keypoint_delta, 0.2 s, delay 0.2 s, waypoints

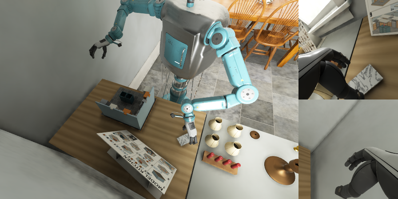R -417 615 821, -45 85 -27, -73 -52 -44, 56, tips 15 11 124, 24 82 126, 6 82 125. L 195 842 288, -1 100 1, -37 -1 93, 80, tips 15 0 124, 24 -94 126, 7 -94 125. Base. Camera 917, -5 82 56, 100 6 0

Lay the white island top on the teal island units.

R499501500504501501497497497t500500500i500501500m500500500 L499518501497501502507500497t500501500i500500500m500500500 B500500500
